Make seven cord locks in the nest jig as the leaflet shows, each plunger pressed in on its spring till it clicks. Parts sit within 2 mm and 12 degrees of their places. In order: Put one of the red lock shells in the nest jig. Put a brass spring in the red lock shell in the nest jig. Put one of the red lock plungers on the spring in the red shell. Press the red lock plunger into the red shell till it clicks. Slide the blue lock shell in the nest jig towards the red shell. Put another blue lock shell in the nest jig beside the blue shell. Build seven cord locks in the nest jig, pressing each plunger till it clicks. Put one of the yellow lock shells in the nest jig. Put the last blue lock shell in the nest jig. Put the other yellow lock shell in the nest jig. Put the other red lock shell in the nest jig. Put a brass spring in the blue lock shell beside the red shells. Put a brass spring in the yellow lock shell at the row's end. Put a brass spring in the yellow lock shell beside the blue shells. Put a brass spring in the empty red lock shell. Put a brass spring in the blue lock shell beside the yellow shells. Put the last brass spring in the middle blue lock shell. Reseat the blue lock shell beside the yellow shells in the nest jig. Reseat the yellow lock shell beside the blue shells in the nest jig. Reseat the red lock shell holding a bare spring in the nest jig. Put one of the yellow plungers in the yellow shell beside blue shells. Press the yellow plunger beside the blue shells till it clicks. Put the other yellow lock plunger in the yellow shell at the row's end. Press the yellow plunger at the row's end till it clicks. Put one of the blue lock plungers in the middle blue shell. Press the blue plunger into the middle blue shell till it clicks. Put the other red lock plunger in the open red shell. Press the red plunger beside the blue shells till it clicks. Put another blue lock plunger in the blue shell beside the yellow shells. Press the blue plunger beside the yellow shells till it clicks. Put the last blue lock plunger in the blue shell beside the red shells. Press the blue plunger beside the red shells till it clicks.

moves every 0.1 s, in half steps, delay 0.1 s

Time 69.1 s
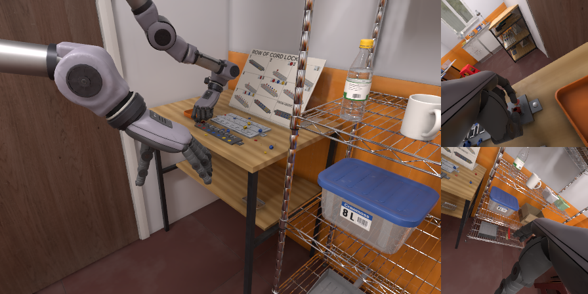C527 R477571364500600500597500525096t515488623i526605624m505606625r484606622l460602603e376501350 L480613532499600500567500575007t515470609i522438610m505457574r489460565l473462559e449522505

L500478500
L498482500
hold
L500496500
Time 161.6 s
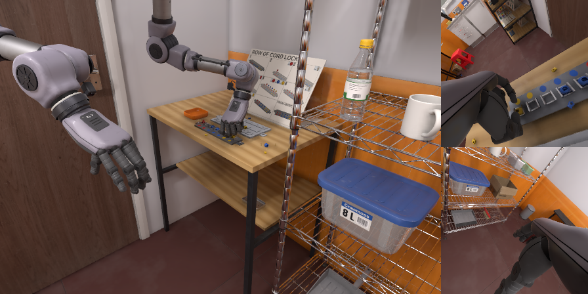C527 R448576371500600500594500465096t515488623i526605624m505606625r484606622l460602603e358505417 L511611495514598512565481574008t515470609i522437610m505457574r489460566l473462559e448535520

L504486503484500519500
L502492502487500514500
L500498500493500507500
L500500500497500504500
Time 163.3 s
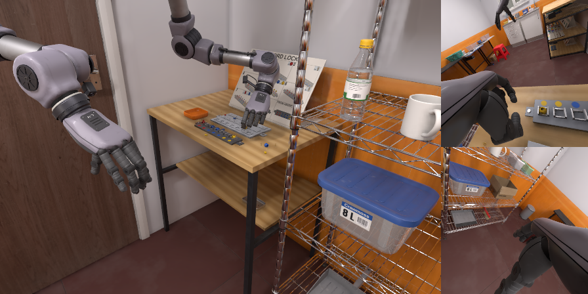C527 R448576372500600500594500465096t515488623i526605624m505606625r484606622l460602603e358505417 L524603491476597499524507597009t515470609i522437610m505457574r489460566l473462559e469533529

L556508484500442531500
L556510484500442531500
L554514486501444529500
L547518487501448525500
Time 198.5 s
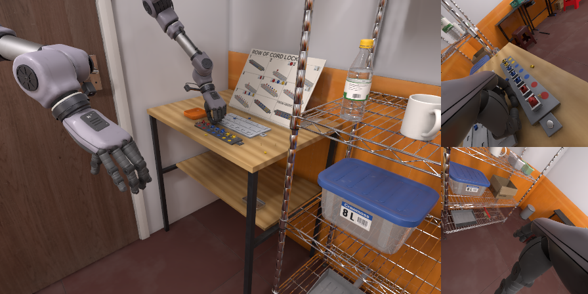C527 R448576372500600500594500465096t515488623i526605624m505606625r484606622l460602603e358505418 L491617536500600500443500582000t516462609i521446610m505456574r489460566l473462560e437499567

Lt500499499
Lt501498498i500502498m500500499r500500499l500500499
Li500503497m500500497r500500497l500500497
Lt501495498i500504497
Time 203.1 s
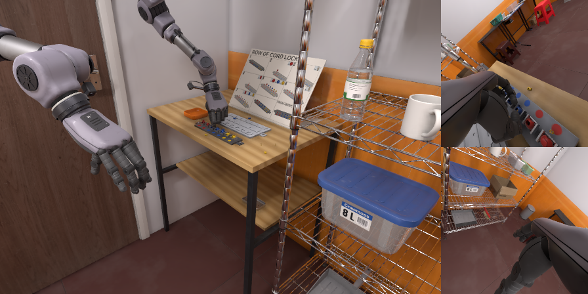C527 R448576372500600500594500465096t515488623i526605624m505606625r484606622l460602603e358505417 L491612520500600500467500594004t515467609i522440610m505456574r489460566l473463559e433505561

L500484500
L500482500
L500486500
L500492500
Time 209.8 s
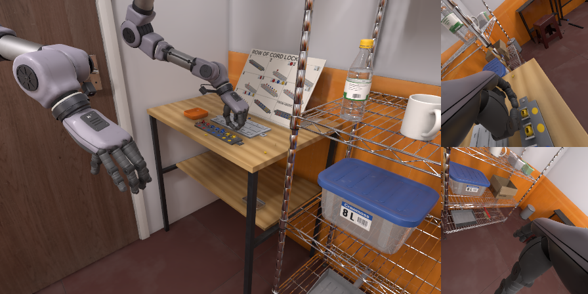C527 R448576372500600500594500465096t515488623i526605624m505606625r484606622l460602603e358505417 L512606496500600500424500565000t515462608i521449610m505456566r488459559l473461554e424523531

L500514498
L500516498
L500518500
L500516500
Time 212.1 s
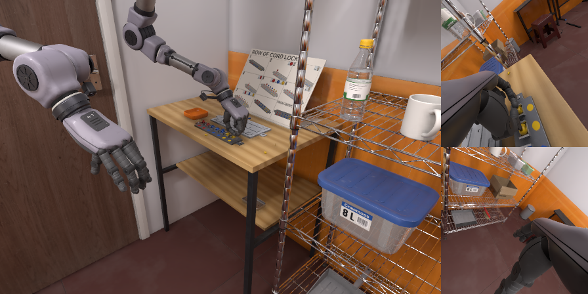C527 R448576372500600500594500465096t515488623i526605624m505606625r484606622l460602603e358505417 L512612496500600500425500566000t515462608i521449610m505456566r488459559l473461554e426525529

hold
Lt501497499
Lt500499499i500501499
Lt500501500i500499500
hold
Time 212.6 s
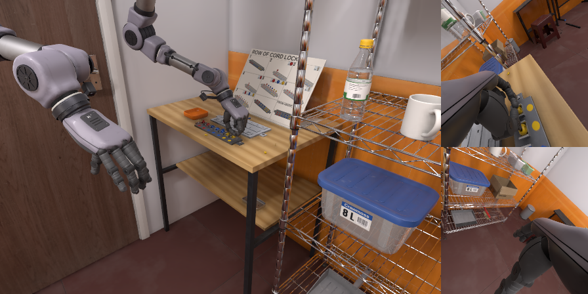C527 R448576372500600500594500465096t515488623i526605624m505606625r484606622l460602603e358505417 L512612496500600500425500566000t515462609i521449610m505456566r488459559l473461554e426525529

Lt500501500i500498500
Lt500504500i500494500m500500503r500501503l500501502
Lt500506500i501492500m500500506r500501505l500501504
Lt500504500m500500506r500501505l500501504
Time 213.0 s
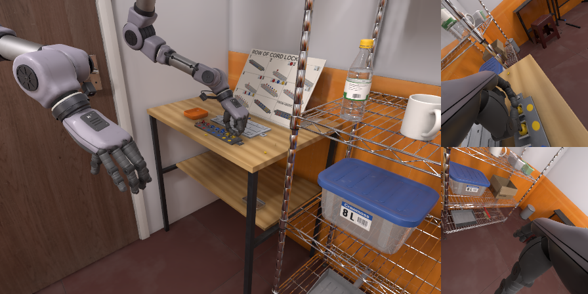C527 R448576372500600500594500465096t515488623i526605624m505606625r484606622l460602603e358505418 L512612496500600500425500566000t515463608i521446610m505456566r488459560l473461554e426525529

Lm500500505r500500504l500501503
hold
Lm500500502l500500501
L500498500l500500501
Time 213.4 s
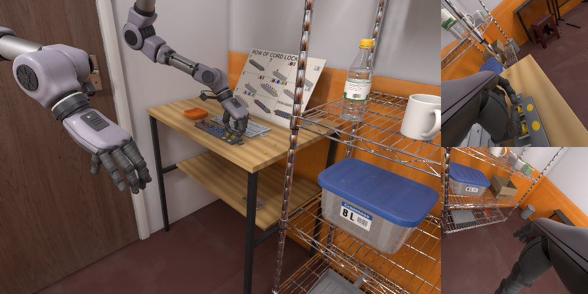C527 R448576372500600500594500465096t515488623i526605624m505606625r484606622l460602603e358505418 L512612496500600500425500566004t515468608i522440610m505457573r489460566l473463558e426525529

L500494500
L500486500
L500482500
L500484500
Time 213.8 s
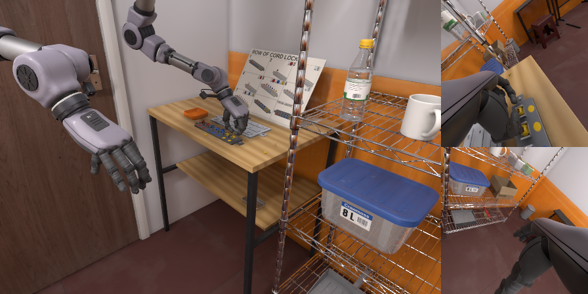C527 R448576372500600500594500465096t515488623i526605624m505606625r484606622l460602603e358505418 L512610496500600500425500566004t515468608i522440610m505457574r489460566l473462559e425525529

L500488500
hold
hold
hold
L502488500
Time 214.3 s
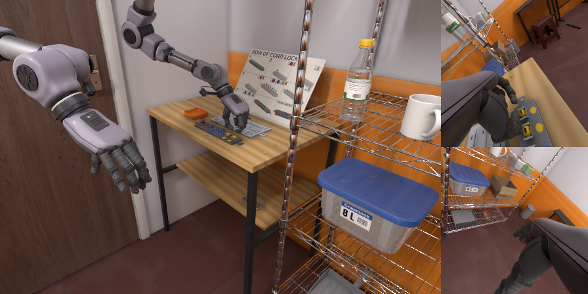C527 R448576372500600500594500465096t515488623i526605624m505606625r484606622l460602603e358505417 L512608496500600500425500566004t515468608i522440610m505457574r489460566l473462559e425524530

L509476498
L530474491
L554478484500498500500
L578484476
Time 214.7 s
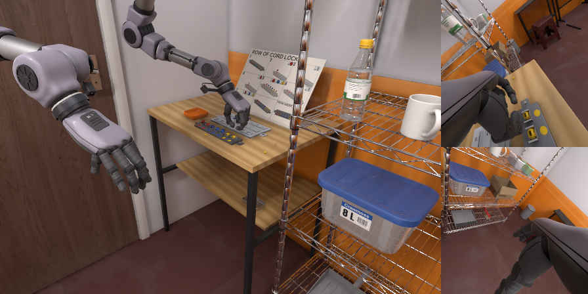C527 R448576372500600500594500465096t515488623i526605624m505606625r484606622l460602603e358505417 L514605496500600500425500566004t515468608i522440610m505457574r489460566l473462559e426524531

L593492473
L599502472500498500500
L599508472
L588518474
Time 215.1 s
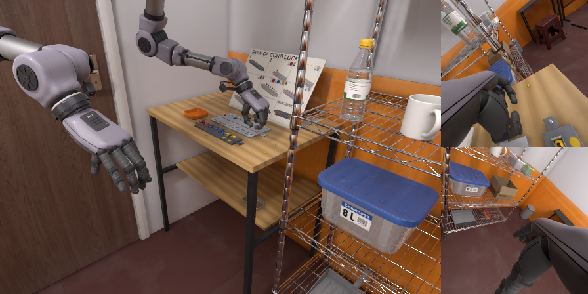C527 R448576372500600500594500465096t515488623i526605624m505606625r484606622l460602603e358505418 L532603490500600500424500565004t515468608i522440610m505457574r489460566l473462559e440532525

L573524477
L552528483
L532528490500498498500
L513522496
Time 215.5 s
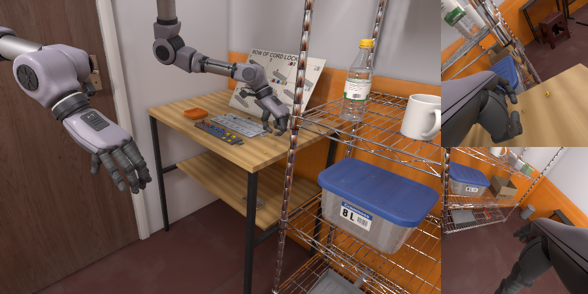C527 R448575372500600500594500465096t515488623i526605624m505606625r484606622l460602603e358505418 L548608485500600500424500565004t515468608i522440610m505457574r489460566l473462559e455537517

hold
L500504500
hold
hold
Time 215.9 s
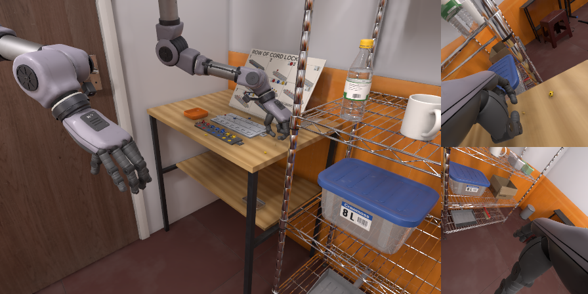C527 R448576372500600500594500465096t515488623i526605624m505606625r484606622l460602603e358505418 L549611485500600500424500565004t515468608i522440610m505457574r489460566l473462559e457537515

hold
L498508500
L498516500
L500520500500502502500
L500518500
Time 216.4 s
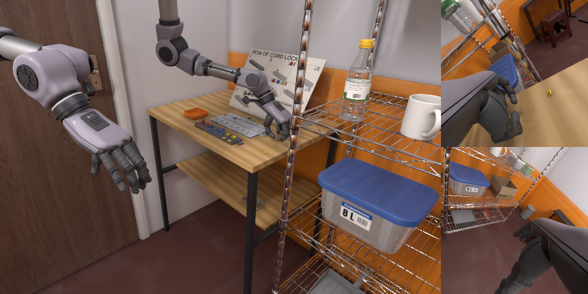C527 R448576372500600500594500465096t515488623i526605624m505606625r484606622l460602603e358505418 L549612485500600500424500565004t515468608i522440610m505457574r489460566l473462559e457537515

L502514500500500500500
L498514500
L500510498
L500506500
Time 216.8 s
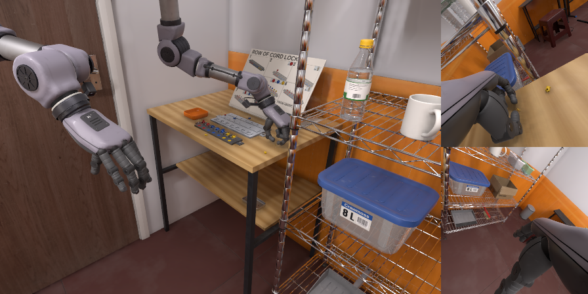C527 R448576372500600500594500465096t515488623i526605624m505606625r484606622l460602603e358505418 L549616485500600500424500565004t515468608i522440610m505457574r489460566l473462559e458538514

hold
hold
Lt501498500i500502500
Lt500495500i499505500
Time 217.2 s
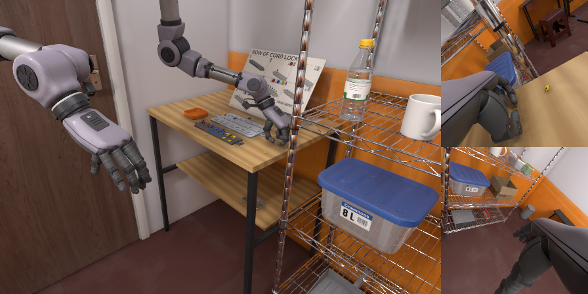C527 R448576372500600500594500465096t515488623i526605624m505606625r484606622l460602603e358505418 L549616485500600500424500565004t515468608i522440610m505457574r489460566l473462559e459538514

hold
Lt500496500i500505500
Lt500497500i499505500
Lt500497500i499505500
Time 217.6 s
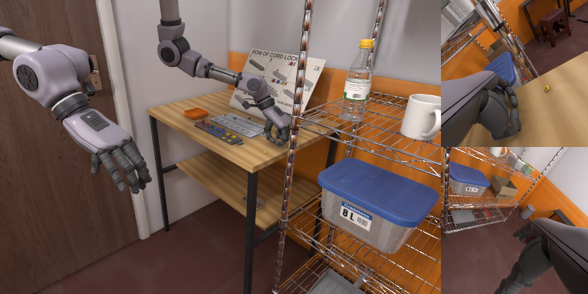C527 R448576372500600500594500465096t515488623i526605624m505606625r484606622l460602603e358505418 L549616485500600500424500565000t515463608i522445610m505457574r489460566l473462559e459538514

Lt500497500
Lt500501499i500501499
Lt501498498i500503497m500500499r500500499l500500499
Lt501497498i500504497m500500497r500500497l500500497
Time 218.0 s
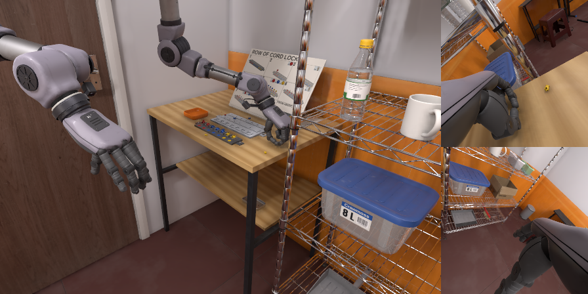C527 R448576372500600500594500465096t515488623i526605624m505606625r484606622l460602603e358505417 L549616485500600500424500565000t515461609i521448611m505457574r489460566l473462559e459538514

hold
Lm500500497r500500497
L500490500m500500497r500500497l500500498
L498476500m500500497
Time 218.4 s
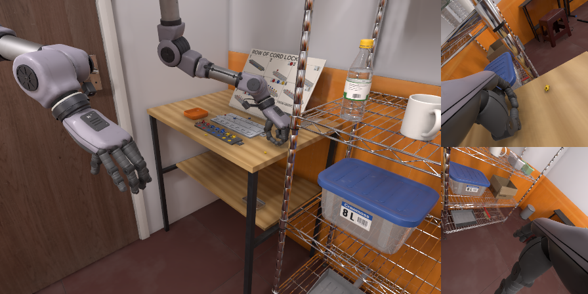C527 R448576372500600500594500465096t515488623i526605624m505606625r484606622l460602603e358505417 L549616485500600500424500565000t515462608i521449610m505456571r489460563l473462557e459538514

L484464507
L465460514m500500497r500499498l500499499
L440466525
L425472533
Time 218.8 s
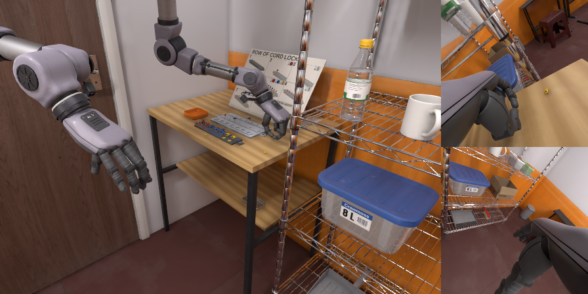C527 R448576372500600500594500465096t515488623i526605624m505606625r484606622l460602603e358505417 L544609487500600500424500565000t515462608i521449610m505456567r488459560l473462555e450536519

L414480537
L412488536500500500500
L414494537
L412496536
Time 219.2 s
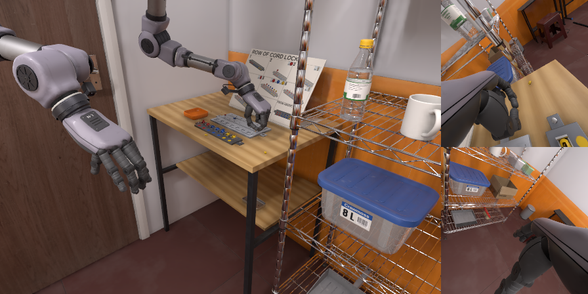C527 R448576372500600500594500465096t515488623i526605624m505606625r484606622l460602603e358505417 L529605493500600500424500565000t515462608i521449610m505456566r488459559l473462554e438531527

L418500535
L427504529
L443506524
L460506517
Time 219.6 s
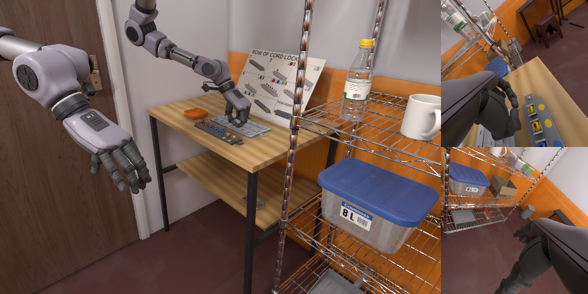C527 R448576372500600500594500465096t515488623i526605624m505606625r484606622l460602603e358505417 L512605500500600500424500565000t515462608i521449610m505456566r488459559l473462554e425521536

L480506508
L491506502
hold
hold
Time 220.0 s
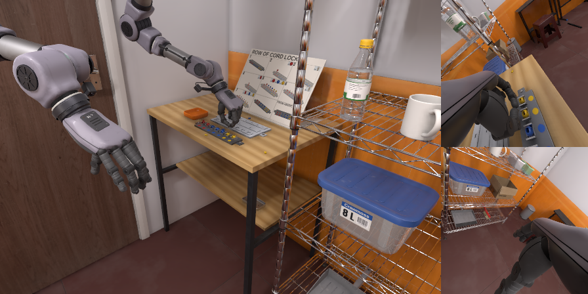C527 R448576372500600500594500465096t515488623i526605624m505606625r484606622l460602603e358505417 L507606503500600500424500565000t515462608i521449610m505456566r488459559l473462554e421518537

hold
L500504500
L500510498
L498516498
L498518498
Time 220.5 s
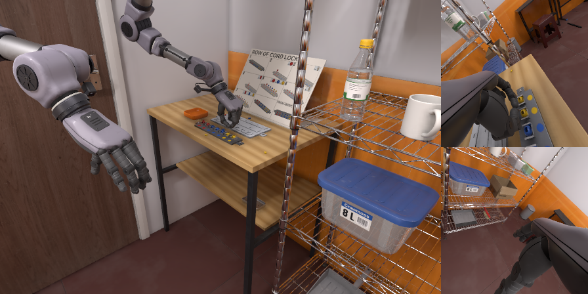C527 R448576372500600500594500465096t515488623i526605624m505606625r484606622l460602603e358505418 L507607503500600500424500565000t515462608i521449610m505456566r488459559l473462554e422519537

L498516500
L500514500
L500512500
L500510498
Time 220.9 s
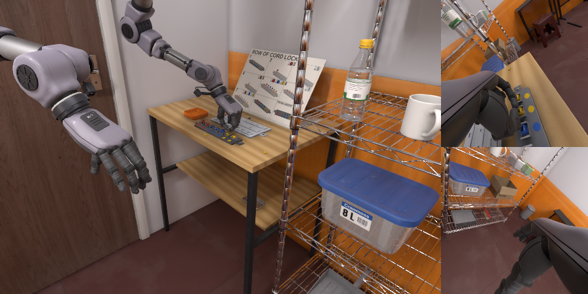C527 R448576372500600500594500465096t515488623i526605624m505606625r484606622l460602603e358505418 L506610502500600500424500565000t515462608i521449610m505456566r488459559l473462554e422520535

L500506500
L500504500
hold
L500502500
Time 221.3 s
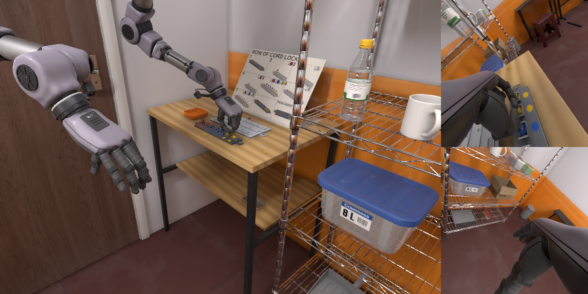C527 R448576372500600500594500465096t515488623i526605624m505606625r484606622l460602603e358505418 L506612502500600500424500565000t515462608i521449610m505456566r488459559l473462554e423521534

hold
hold
Li500502499l500500499
Lt500499500i500501500
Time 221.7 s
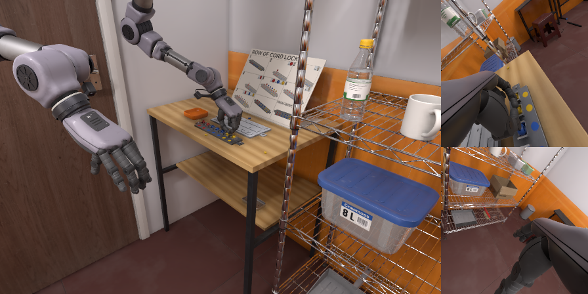C527 R448576372500600500594500465096t515488623i526605624m505606625r484606622l460602603e358505418 L506612502500600500424500565000t515462608i521449610m505456566r488459559l473462554e423521534

Lt500501500i500499500l500500501
Ll500500501
Lt500502500i500498500
Lt500504500i500495500m500500503r500501503l500500502
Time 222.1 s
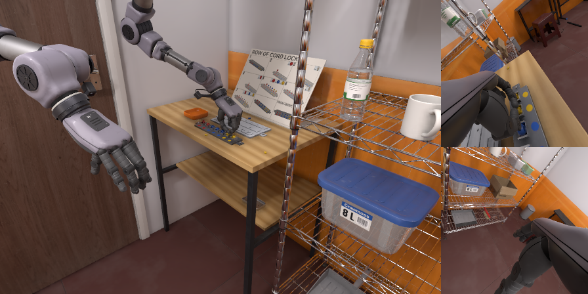C527 R448576372500600500594500465096t515488623i526605624m505606625r484606622l460602603e358505417 L506612502500600500424500565000t515462608i521448610m505456566r488459559l473462555e423521534

Lt500506500i501493500m500500505r500501505l500501503
Lt500504500m500500506r500501505l500501504
Lt500501500m500500505r500500504
hold
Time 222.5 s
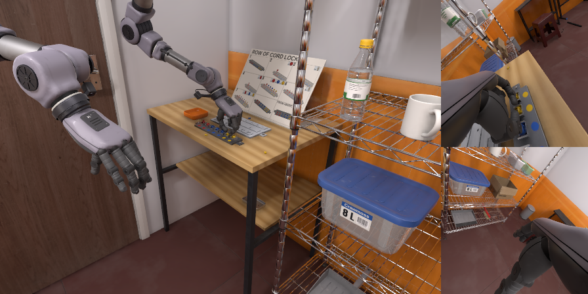C527 R448576372500600500594500465096t515488623i526605624m505606625r484606622l460602603e358505417 L506612502500600500424500565003t515467609i522442610m505457571r489460563l473462558e423521534

Lr500500502l500500501
L500496500m500500501
L500492500
L500488500
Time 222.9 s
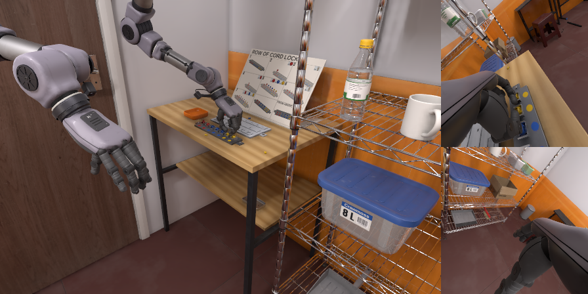C527 R448576372500600500594500465096t515488623i526605624m505606625r484606622l460602603e358505417 L506612502500600500424500565003t515467609i522441610m505457574r489460566l473463559e423521534

L498484500
L500484500
L500488500
hold
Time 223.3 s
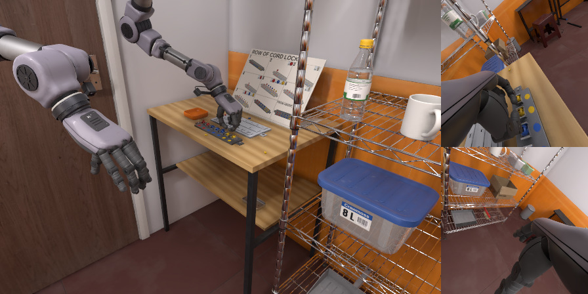C527 R448576372500600500594500465096t515488623i526605624m505606625r484606622l460602603e358505417 L506609502500600500424500565003t515467609i522441610m505457574r489460566l473462559e422520536

hold
L500500500
hold
L500498500
L500488502500498500500
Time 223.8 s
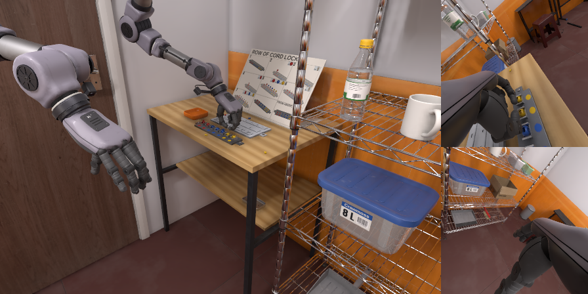C527 R448576372500600500594500465096t515488623i526605624m505606625r484606622l460602603e358505417 L506608502500600500424500565003t515467609i522441610m505457574r489460566l473462559e421519536

L499478508500492500500
L498478522500480500500
L497484536500468500500
L495490546502458500500
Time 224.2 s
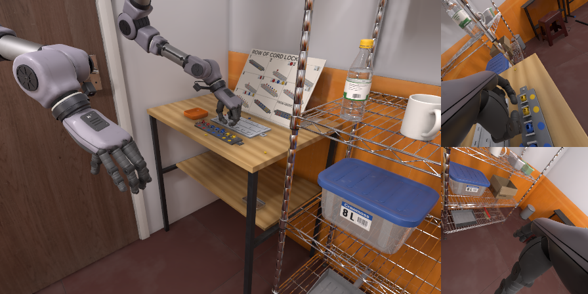C527 R448576372500600500594500465096t515488623i526605624m505606625r484606622l460602603e358505417 L506604505500600500418500557003t515467609i522441610m505457574r489460566l473462559e420517538

L493492550502452500500
L493494548500452498500
L495496546500456498500
L495498546500456498500
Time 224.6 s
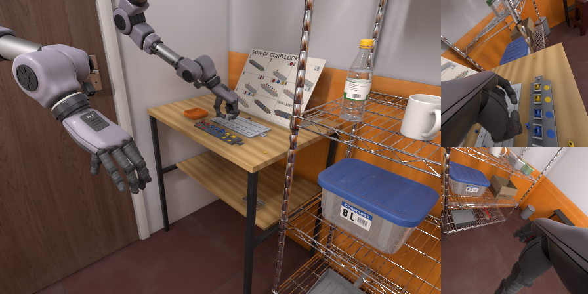C527 R448576372500600500594500465096t515488623i526605624m505606625r484606622l460602603e358505417 L505603515500600500404500528003t515467609i522441610m505457574r489460566l473462559e416513540

L495500546500456500500
L493500550500452500500
L494500556502446500500
L494500562502442498500
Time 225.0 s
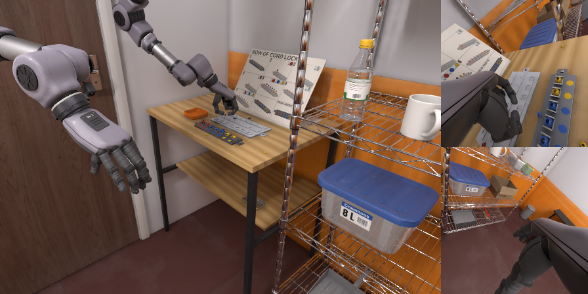C527 R448576372500600500594500465096t515488623i526605624m505606625r484606622l460602603e358505417 L504602525499600500400499495003t515467609i522441610m505457574r489460566l473462559e415510543

L494500566500436498500
L491502570500434500500
L493502572500432500500
L493504572500430500500
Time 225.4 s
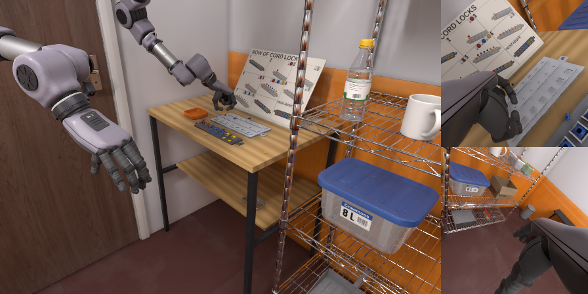C527 R448576372500600500594500465096t515488623i526605624m505606625r484606622l460602603e358505417 L502603539500600500412500452003t515467609i522441610m505457574r489460566l473462559e416508546

L493504572500430500500
L493506570502432500500
L493508572502432500500
L491512570500432502500
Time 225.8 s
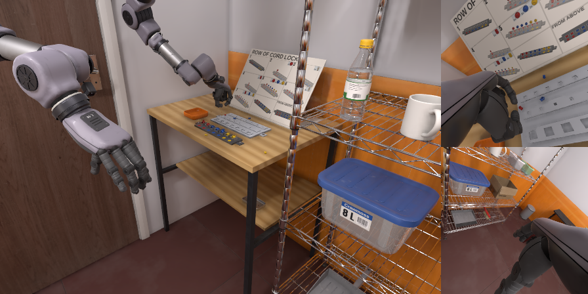C527 R448576372500600500594500465096t515488623i526605624m505606625r484606622l460602603e358505417 L501603554500600500445500416003t515467609i522441610m505457574r489460566l473462559e421509550

L491514571500432502500
L494516566502436502500
L493520558502442502500
L496522544500454502500
